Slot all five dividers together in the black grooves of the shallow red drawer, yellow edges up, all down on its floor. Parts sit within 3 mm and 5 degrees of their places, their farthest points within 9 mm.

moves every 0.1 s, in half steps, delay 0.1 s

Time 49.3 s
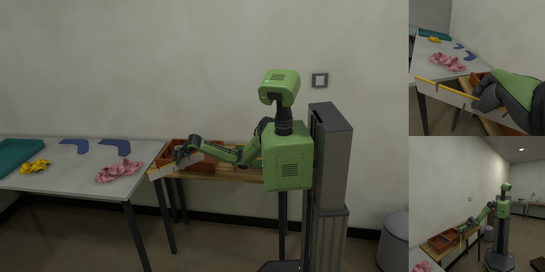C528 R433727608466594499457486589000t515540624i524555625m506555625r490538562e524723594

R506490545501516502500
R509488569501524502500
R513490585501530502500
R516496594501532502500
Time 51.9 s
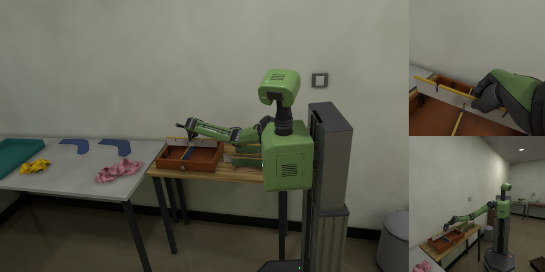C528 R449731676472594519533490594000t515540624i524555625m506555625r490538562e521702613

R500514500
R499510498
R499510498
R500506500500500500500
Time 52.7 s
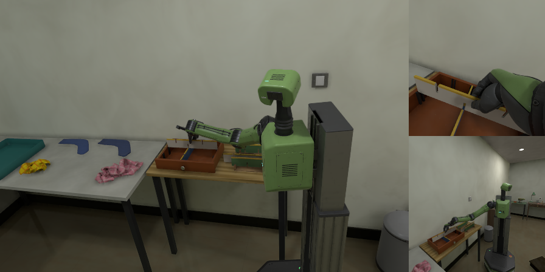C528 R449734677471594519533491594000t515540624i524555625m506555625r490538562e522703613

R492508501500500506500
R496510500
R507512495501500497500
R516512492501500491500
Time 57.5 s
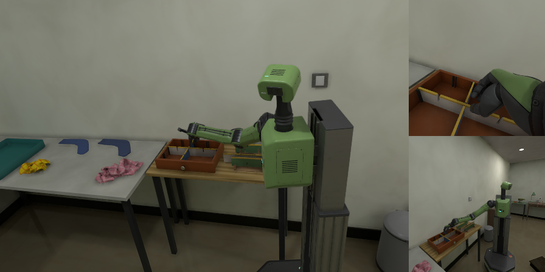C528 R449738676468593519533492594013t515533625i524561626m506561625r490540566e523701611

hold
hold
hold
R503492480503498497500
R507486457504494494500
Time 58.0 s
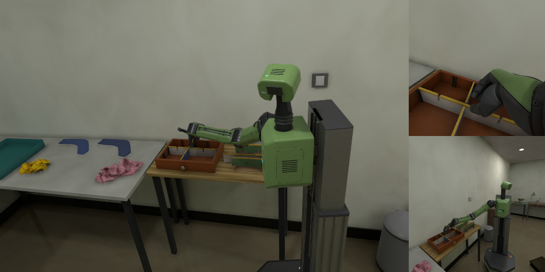C528 R449738676468593519533492594013t515533625i524561626m506561625r490540566e524702611

R516484430507490491500
R525484412507486491500
R531494401507484489500
R536502397504482488500
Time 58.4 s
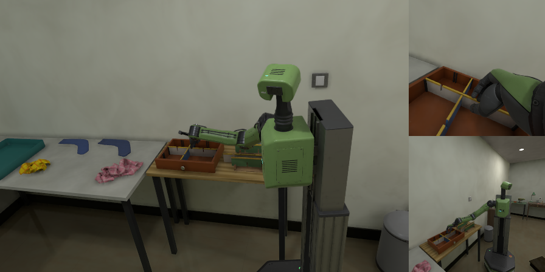C528 R453735661471593521525486596013t515533625i524561626m506561625r490540566e534706612

R541506397502482489500
R544506396503482490500
R547502397501480491500
R549498398498480490500
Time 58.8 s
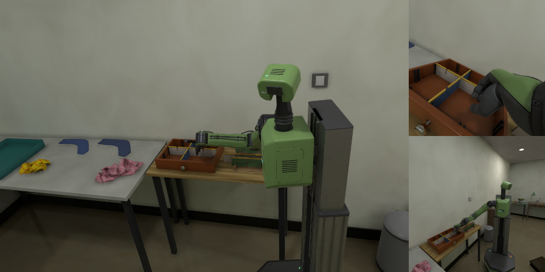C528 R462736641475595521511482598013t515533625i524561626m506561625r490540566e546709612

R553498401498480490500
R556500404496480491500
R556506411495480491500
R553510420495480493500
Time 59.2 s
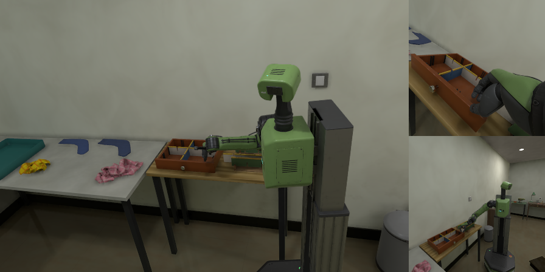C528 R474735621479596517496482598013t515533625i524561626m506561625r490540566e556710611

R546512434493482494500
R537510452496488495500
R519506471497494497500
hold
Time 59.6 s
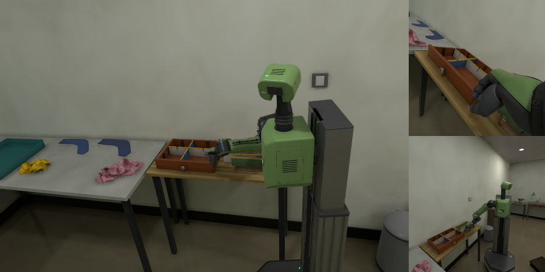C528 R484737610481597512484485598013t515533625i524561626m506561625r490540566e563710610

R499502496
hold
hold
B500500492
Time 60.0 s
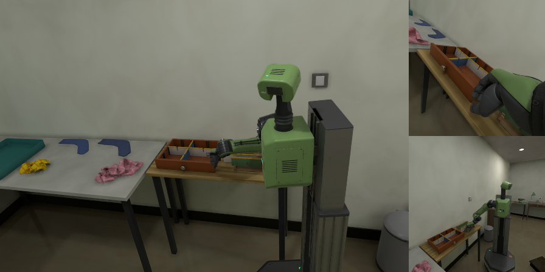C528 R484737609481598511484486598013t515533625i524561626m506561625r490540566e563711610

B500500478
B500500460
R503500501 B500500446
B500500436
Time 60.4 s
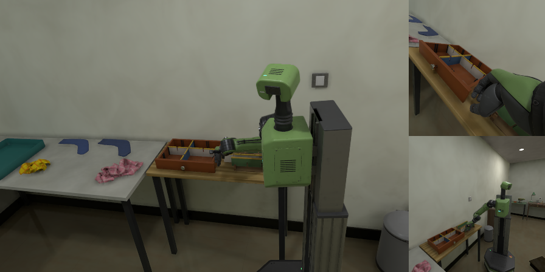C528 R494737617482598513494486599013t515533625i524561626m506561625r490540566e573711610

B500500429
B500500425
R502500499 B500500426
B500500431
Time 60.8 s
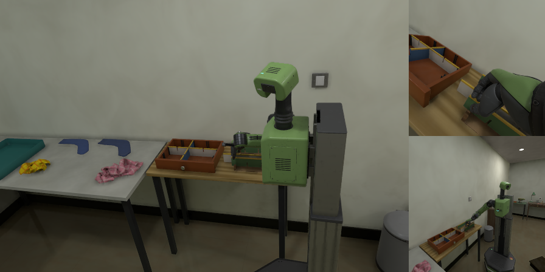C528 R519737630485598516514486598013t515533625i524561626m506561625r490540566e595711607

B500500440
B500500453
R498498501 B500500469
B500500485
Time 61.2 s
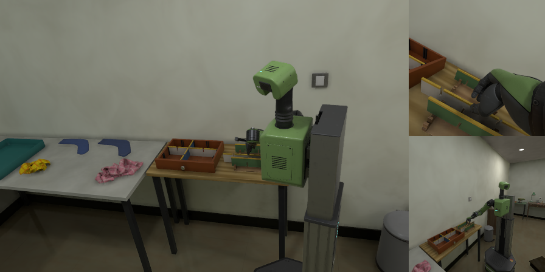C528 R537737636487598518528486595013t515533625i524561626m506561625r490540566e609711602

R496500500
hold
hold
hold
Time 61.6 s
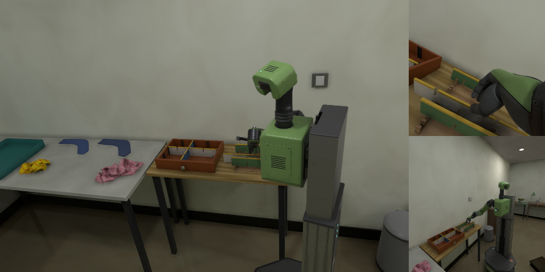C528 R538737636488598518528486595013t515533625i524561626m506561625r490540566e609711602

R501520502498500501500
R501538504494500502500
R503542503
R503530501496500501500
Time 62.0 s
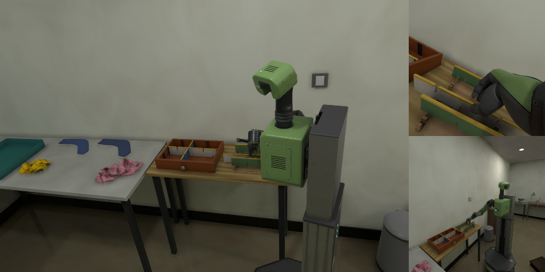C528 R538743636487598515528489595013t515533625i524561626m506561625r490540566e611712600

R502516499
R499506498
hold
hold
R500500500t500506500i500494500m500495500
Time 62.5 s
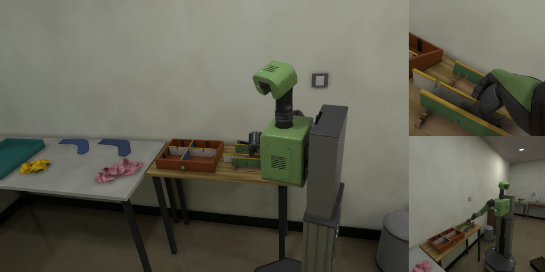C528 R538745636486598514528490595013t515533625i524561626m506561625r490540566e611712599

hold
Rt500506500i500493500m500495500
Rt500506500i500493500m500494500
Rt500501500i500497500m500494500
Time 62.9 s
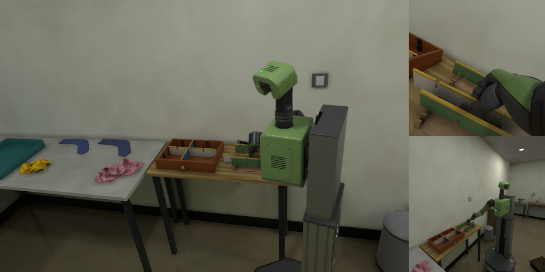C528 R538745636486598514528490595003t515538625i524555627m506555626r490540566e611712599

Rt500506498i499496498m500498499
R500502500t501515494i498493496m499496496r500501498
Rt502524490i498493496m499494495r500500497
R500502500t503524490i497491495m499493496r500500497
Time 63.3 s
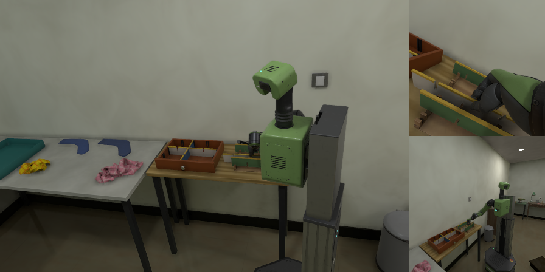C528 R538745636486598514528490595000t515539625i524554626m506554625r490541564e611712599

R498500501500500500500t502522491i497489495m499491496r500500497
Rt502520492i497488495r500500497
R500500500
Rr500501497
Rr500498501
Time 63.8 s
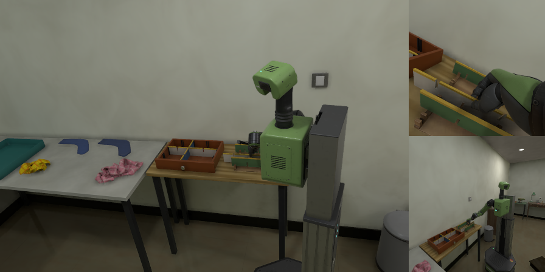C528 R538745636486598514528490595000t515540624i524554626m505554625r490541560e611712599

Rr500498501
hold
Rr500498501
Rr500498501
Rr500498502
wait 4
R499480498502500499500
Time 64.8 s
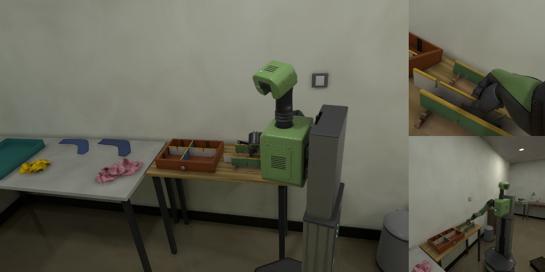C528 R538745636486598514528490595000t515540624i524554626m505554625r490536563e611712599

R497456499506500498500
R495434508511502496500
R491426522513502495500
R489432549516506496500
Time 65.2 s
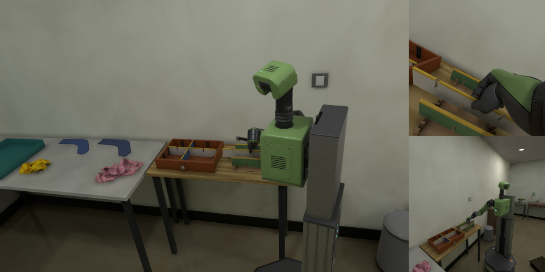C528 R537734638489597521529483594000t515540624i524554626m505554625r490536563e608710604

R486444571514510497500
R488464583509514496500
R492484580504518499500
R498504563500518500500
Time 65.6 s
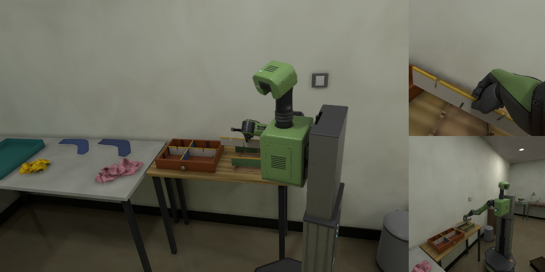C528 R535726654493596528537477590000t515540624i524554626m505555625r490536563e600707611

R501516542496516500500
R502512523
R501504508
hold
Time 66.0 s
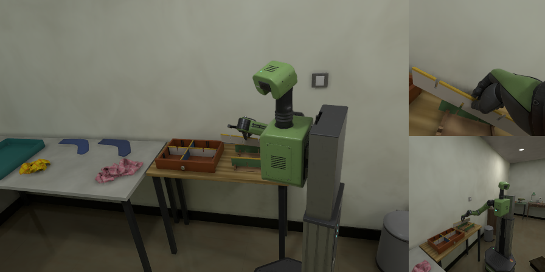C528 R535728660495596526543479587000t515540624i524554626m505555625r490536563e596708611

hold
hold
hold
B500500503
B500500512
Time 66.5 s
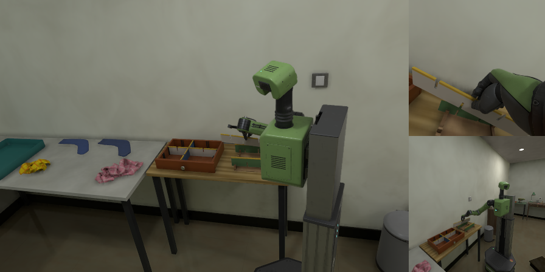C528 R535728660495596526543478588000t515540624i524554626m505555625r490536563e596708611

B500500527
B500500543
R497498499 B500500556
R497498499 B500500565
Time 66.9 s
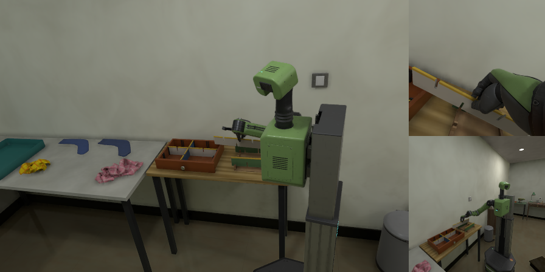C528 R518728655492596526534478592000t515540624i524554626m505555625r490536563e585708613

R497498499 B500500572
R497500499500500500500 B500500577
B500500578
B500500577
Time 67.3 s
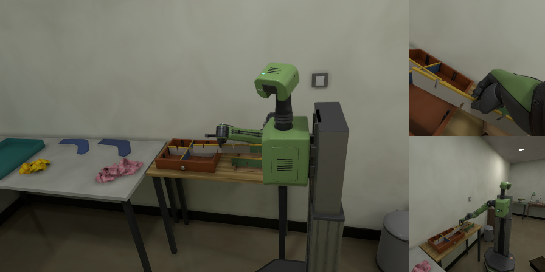C528 R487728641487596523513479597000t515540624i524554626m505555625r490536563e561708614

B500500573
B500500566
B500500555
R502498499 B500500543
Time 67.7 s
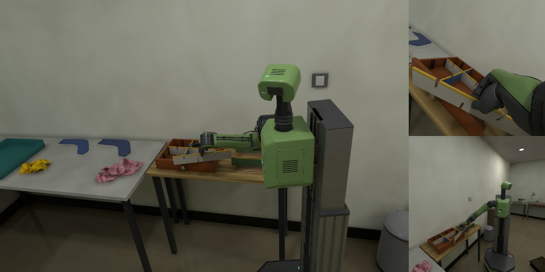C528 R463728623483596520494479598000t515540624i524554626m505555625r490536563e540708611

B500500530
B500500516
R503500501
hold
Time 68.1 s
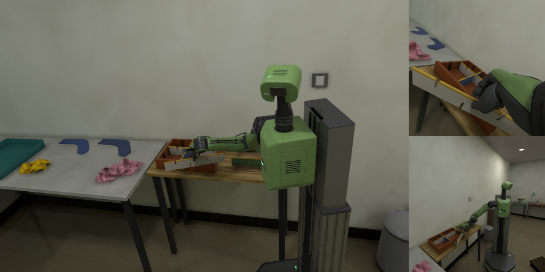C528 R456728616482596519489478597000t515540624i524554626m505555625r490536563e534708609

hold
hold
hold
R486492520501506502500
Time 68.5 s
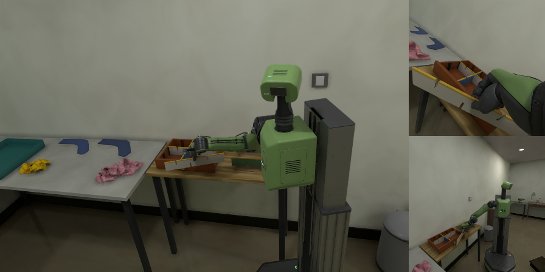C528 R456728617482596520489478597000t515540624i524554626m505555625r490536563e535708609

R473484542501512504500
R459482569501518504500
R456486587499524503500
R459490603496528501500
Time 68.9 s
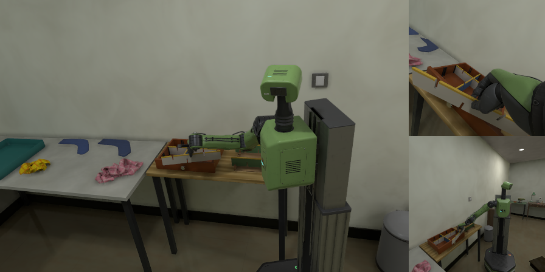C528 R449725629482596522501478598000t515540624i524554626m505555625r490536563e527706609

R468494608494530500500
R475498605492532501500
R483502596490530502500
R491510574490524502500
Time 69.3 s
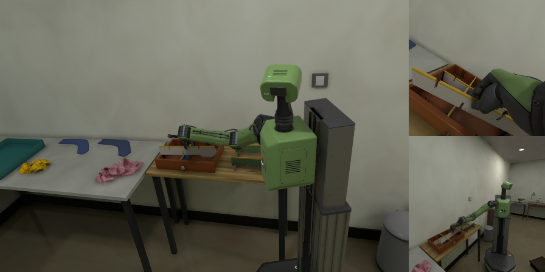C528 R443725650487597519522485596000t515540624i524554626m505555625r490536563e516700608

R498516552492518501500
R501512525494510502500
R501504508498504501500
hold
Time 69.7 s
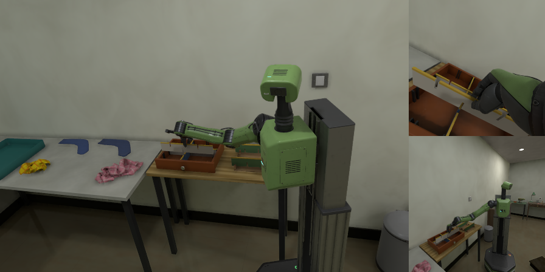C528 R442728657488598515531489595000t515540624i524554626m505555625r490536563e512698608

hold
R502500499497502499500
R500504500495502498500
R499510498495502498500
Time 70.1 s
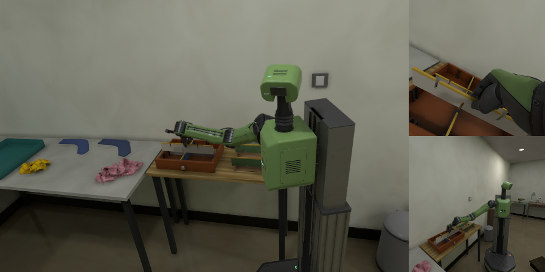C528 R443728657489598514532490594000t515540624i524554626m505555625r490536563e511698607

R499516498
R500516500
R500514500
R500510500
